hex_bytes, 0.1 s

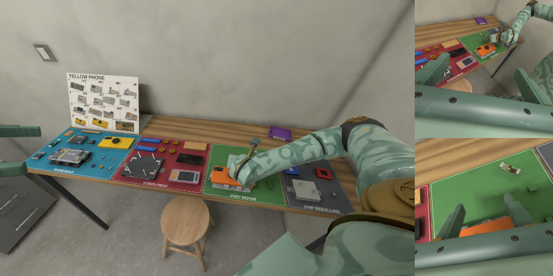R 147 490 413, 20 65 74, 97 0 -26, 67. L -322 196 193, 79 39 47, 54 -9 -84, 110. Base. Camera 568, 0 67 74, 100 0 0

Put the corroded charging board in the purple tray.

85F84487775A7F989863B800800800800800800000800800800
